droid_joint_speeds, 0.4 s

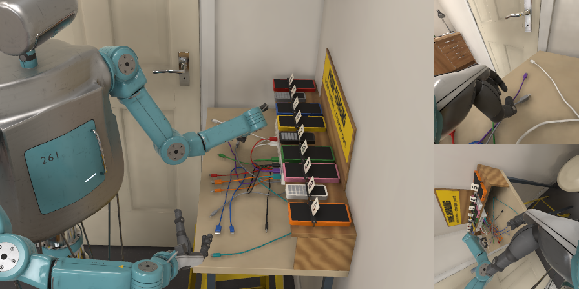R joints 55 7 -64 57 -60 63 -124, 433 125 201, -59 78 21, 35 48 -80, 96, tips 15 -12 123, 21 106 124, 4 106 125. L joints 21 13 66 81 -57 -104 131, 117 657 51, -15 44 -88, 95 32 0, 7, tips 18 -31 107, 18 -63 108, 6 -43 75. Torso joints 416. Base. Camera 1093 -535 1072, -55 62 -56, 75 67 0

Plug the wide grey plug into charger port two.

[0.00, 0.00, 0.00, 0.00, 0.00, 0.00, 0.00, 0.00, 0.000, 0.000, 0.000, 0.000, 0.000, 0.000, 0.000, 0.000, 0.000, 0.00, 0.03, 0.02, -0.08, 0.02, 0.05, 0.04, 0.93, 0.000, 0.000, 0.000, 0.000, 0.000, 0.000, 0.000, 0.000, 0.000, 0.000, 0.000, 0.000, 0.000]
